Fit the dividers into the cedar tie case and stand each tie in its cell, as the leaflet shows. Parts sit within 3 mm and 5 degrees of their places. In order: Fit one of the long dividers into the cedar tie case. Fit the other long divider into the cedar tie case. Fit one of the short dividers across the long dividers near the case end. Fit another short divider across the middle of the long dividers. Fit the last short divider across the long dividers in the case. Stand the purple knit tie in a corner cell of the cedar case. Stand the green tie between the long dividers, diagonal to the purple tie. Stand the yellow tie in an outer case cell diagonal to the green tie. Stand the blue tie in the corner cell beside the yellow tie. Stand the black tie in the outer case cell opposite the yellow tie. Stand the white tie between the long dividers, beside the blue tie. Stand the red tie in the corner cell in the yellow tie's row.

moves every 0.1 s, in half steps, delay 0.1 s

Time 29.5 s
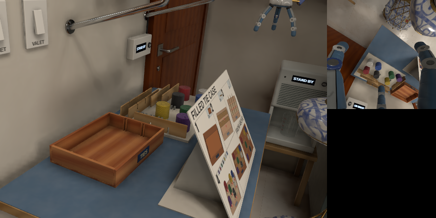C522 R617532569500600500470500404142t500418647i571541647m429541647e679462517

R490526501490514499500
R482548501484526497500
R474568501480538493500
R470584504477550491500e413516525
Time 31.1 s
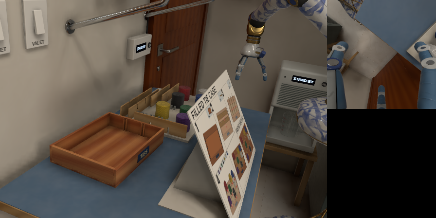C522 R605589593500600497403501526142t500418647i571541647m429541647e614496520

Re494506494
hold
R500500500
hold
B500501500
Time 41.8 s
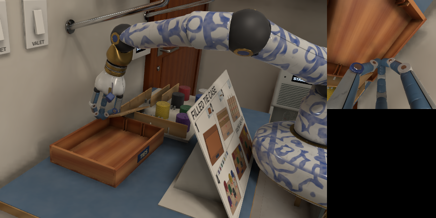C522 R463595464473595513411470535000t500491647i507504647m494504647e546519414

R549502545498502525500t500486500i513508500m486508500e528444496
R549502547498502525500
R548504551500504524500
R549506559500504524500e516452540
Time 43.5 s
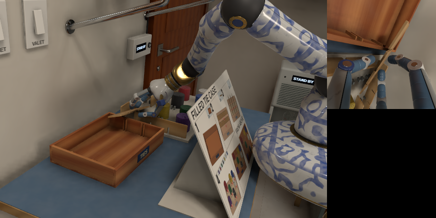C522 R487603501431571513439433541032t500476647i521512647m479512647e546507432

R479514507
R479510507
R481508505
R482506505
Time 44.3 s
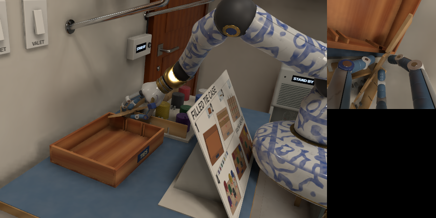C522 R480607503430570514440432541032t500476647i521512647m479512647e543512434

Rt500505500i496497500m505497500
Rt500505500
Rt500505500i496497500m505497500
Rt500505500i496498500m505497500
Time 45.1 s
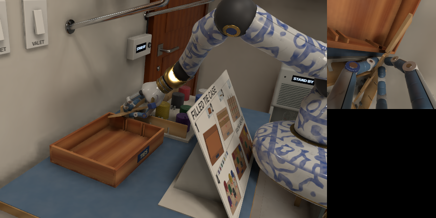C522 R480607503430570514440432541013t500486647i512508647m488508648e543512434

Ri495497500m506495499
Ri495496499m505495499
Rt500501500i494495499m506495499
R500502498500500500500t500501500i497497498m503496498
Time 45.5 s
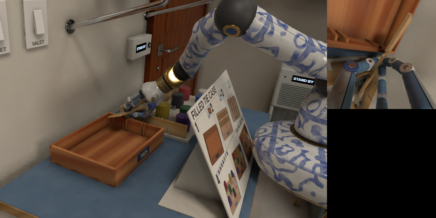C522 R480606503430570514440431541009t500484647i509506648m492507648e543512434

Rt500513493i483489488m517488487
Rt500525484i471481473m530481472
Rt500532477i464478461m536477460
Rt500531479i465478463m535477462
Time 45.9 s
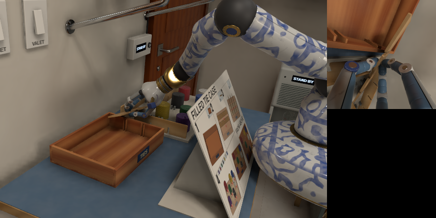C522 R480606503430569515440431541003t500486645i506505646m495506646e543512434

R502506498500500498500t500529480
Rt500527481
R502508498
hold
R502506498
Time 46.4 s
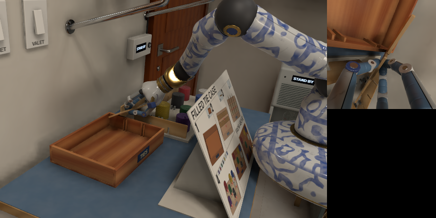C522 R480606504429569515441430541002t500490644i505506646m496506646e543512433

R504496497
R505484495499500494500
R503476495499498492500t500525482
R502474498499498492500
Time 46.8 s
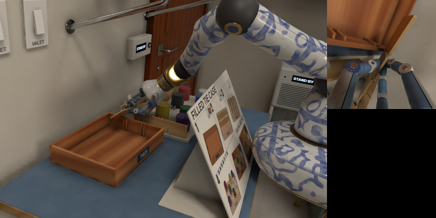C522 R480604503430570515440431541000t500491643i505505646m496505646e544510433

R500480500500500488500
R498486500501500482500
R498490500501500480500
R498490500501500480500
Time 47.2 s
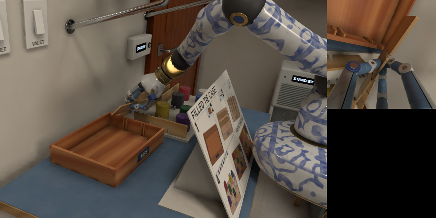C522 R481600503437576515434437541000t500491643i505505646m496505646e547505433

R500490500501500480500
R498490500501500480500
R498492500501500480500
R498492500501500478500
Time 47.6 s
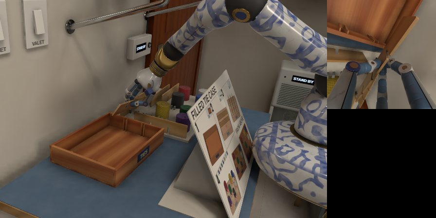C522 R481598503449585515425447541000t500491643i505505646m496505646e548504433

R498490500501500478500
R496492501501500480500
R498492500501500480500
R498492502501500480500e487530496
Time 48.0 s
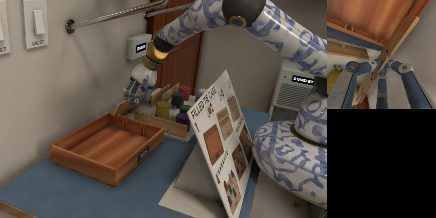C522 R481597503463592515418460540000t500491643i505505646m496505646e546507432

R498494500499500482500
R498494500500500486500
R500496502501500492500
R500498500
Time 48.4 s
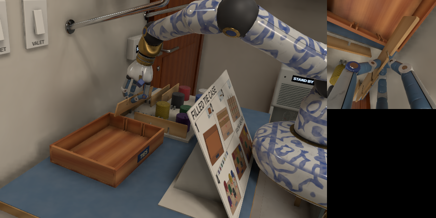C522 R481595503476596516413471540000t500491643i505505646m496505646e544512432

hold
hold
R512500472
R524500442
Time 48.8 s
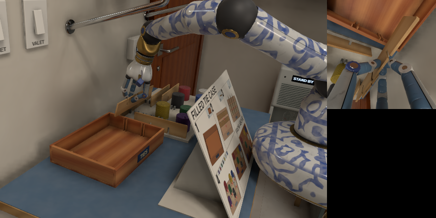C522 R481595503477596516413472540000t500491643i505505646m496505646e543513432

R534498414
R536500402500502498500e538476416
R527500395e540486415
R510500391e539496421
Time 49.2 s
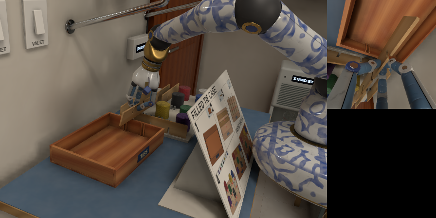C522 R487595484476596516413472541000t500491643i505505646m496505646e550507417

R475498401499502492500e514522447
R439498416498502484500e485546480
R410500441495502481500e458564518
R397500457495502482500t500524483e441572553
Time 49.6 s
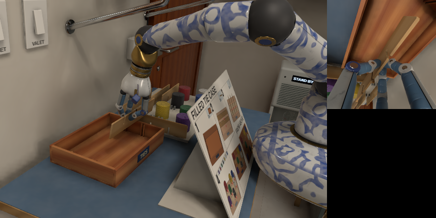C522 R479595463484597515412479542000t500491643i505505646m496505646e553511406

R401500470494502487500e440572576
R412502477494502489500e447568595
R441512485e461554577
R469522493498500498500e478538546
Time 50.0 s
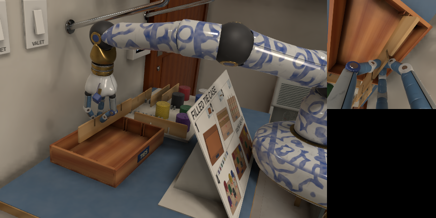C522 R460596456496599513411490544000t500491643i505505646m496505646e541527421

R488516498
hold
hold
R500498498498500500500
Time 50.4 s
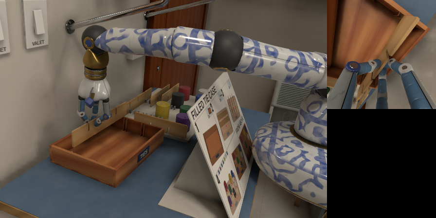C522 R458599456496599513411491544000t500491643i505505646m496505646e539532427

hold
hold
R502506500502500502500
R504514497505500503500
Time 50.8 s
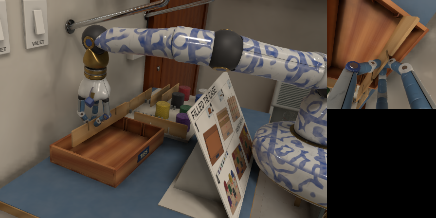C522 R458599456496599512411491544000t500491643i505505646m496505646e539532427

R504518497
R502516500
R500516500
R500514500
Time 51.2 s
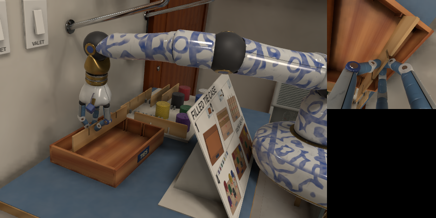C522 R458602455494599514411489544000t500491643i505505646m496505646e539532424

R502508500
hold
R500500500
hold
hold
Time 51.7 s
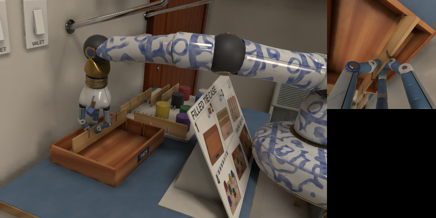C522 R458604455494599514411489544000t500491643i505505646m496505646e539533424

R500510500
R500520500
R500526500
R500526500
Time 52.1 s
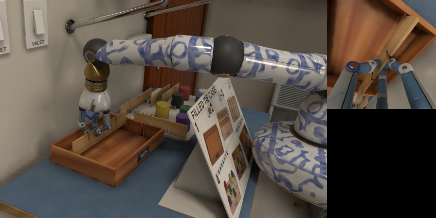C522 R458607455495599514411489544000t500491643i505505646m496505646e539535424

R500524500
R500520500
R500518500
R500516500t500519488i472482475m528482474
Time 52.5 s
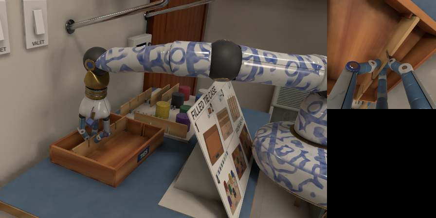C522 R458612455495599514411489544000t500491643i505505646m496505646e538537424

R500510500t500507496i489493493m511493493
Rt500499500i501500500m499500500
Rt500499500i501500500m499500500
Rt500498500i501500500m499500500
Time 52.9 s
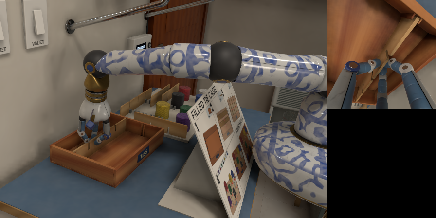C522 R458614455494599514411489544004t500489644i507506647m494507647e538538424

Rt500498500i501500499m499500499
Ri501501499m499500499
Rt500499499
hold
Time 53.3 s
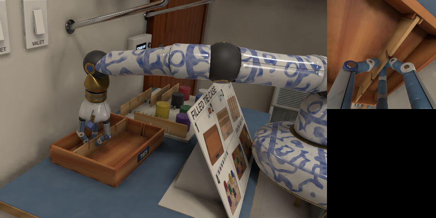C522 R458614455494599514411489544008t500486643i509507646m493507646e538538424

hold
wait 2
R502474500t500500501
R502450502t500497501i504501500m496502500
R503448508500498500500t500495502i506502500m492503500
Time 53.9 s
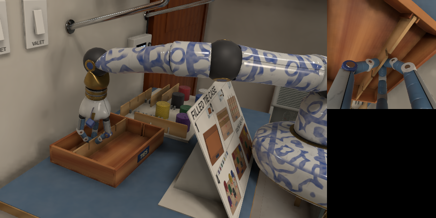C522 R458611455494599514411489544008t500486643i509507646m493507646e539537424

R507462521t500495503i506502501e504480499
R518478550502498502500i505501501m494501501e503480495
R528492577502496502500t500500502e503480504
R533500596504496501500e500484514
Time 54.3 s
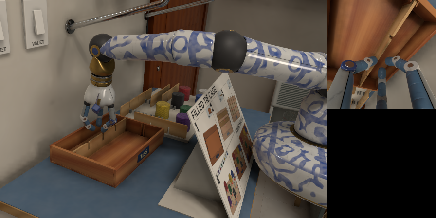C522 R461604463493599514410488542020t500481646i515509646m485510646e539532423

R532504604
R530502609500498502500
R526498609t500499500
R525496612498500500500
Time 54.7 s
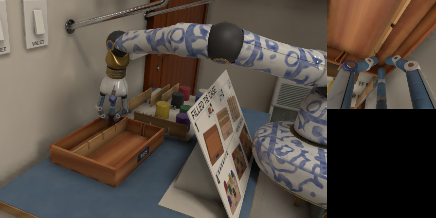C522 R467604486492599515410486540020t500482647i516509647m484509647e539528430

R522494610496500501500e491506578
R521492612494498501500
R522490610492498503500
R523490612492498503500
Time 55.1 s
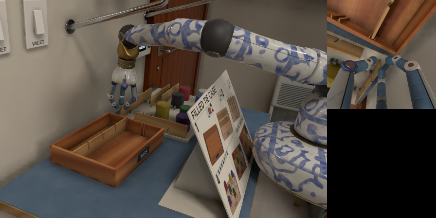C522 R472603510492599511409488540021t500481647i516509647m484509647e538528447

R522490606492496503500
R520492594494496503500
R517494576496498503500
R512502557496498503500
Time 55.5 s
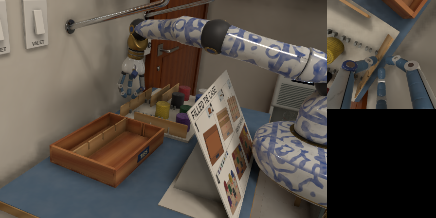C522 R477601531490599506408489539021t500481647i516509647m484509647e541531469

R508508539
R503506522
R501502506500500502500
hold
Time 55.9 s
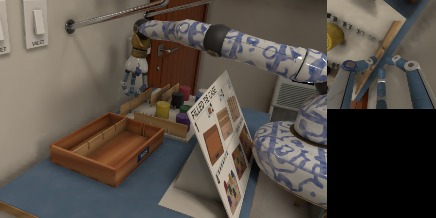C522 R479602538489599504408489538021t500481647i516509647m484509647e545535480

R500498500
hold
hold
R500512500502500500500
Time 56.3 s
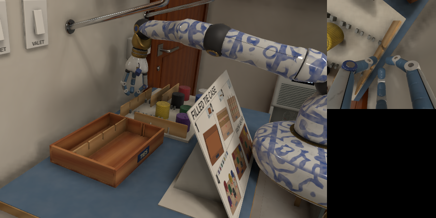C522 R479602538489599505408488538021t500481647i516509647m484509647e545535480

R500524500502500498500
R500528500502500498500
R500524500
R500522498
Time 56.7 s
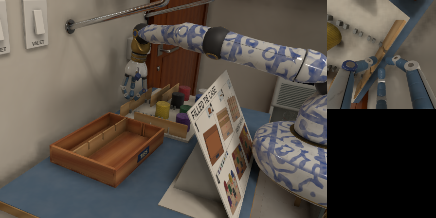C522 R479607539490599506408489538021t500481647i516509647m484509647e545537480

R500520500
R500512500
hold
hold
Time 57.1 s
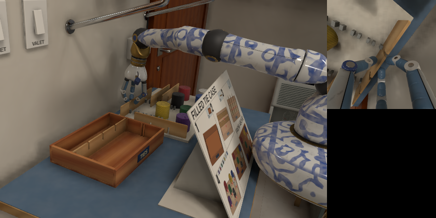C522 R479611538490599506408488538021t500481647i516509647m484509647e544539480

Rt500503500i498499500m503498500
Rt500506500i496498500m505497500
hold
Rt500506500i496498500m505497500
Rt500506500i496497500m505497500
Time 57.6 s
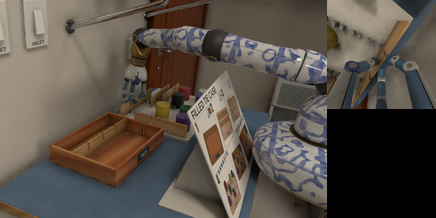C522 R479610538490599506408488538012t500486647i513507647m488507647e544539480

Rt500501500i496497500m505497500
Rt500500499i495497500m506496499
Ri494496499m506496499
Ri494496499
